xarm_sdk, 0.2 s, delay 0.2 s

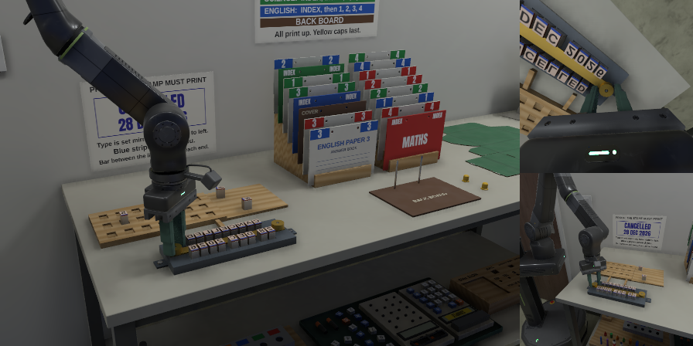R 411 -356 887, 0 0 -100, -94 -34 0, 30. Base. Camera -112 -1001 1343, 72 60 -36, 64 -77 0
arm.set_servo_cartesian([411.3, -355.6, 886.9, 180.0, 0.0, -70.0])
arm.set_gripper_position(230)
base.move(0.0, 0.0, 0.0)

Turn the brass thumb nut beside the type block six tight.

arm.set_servo_cartesian([411.4, -356.0, 892.2, 179.9, 0.1, -70.4])
arm.set_gripper_position(310)
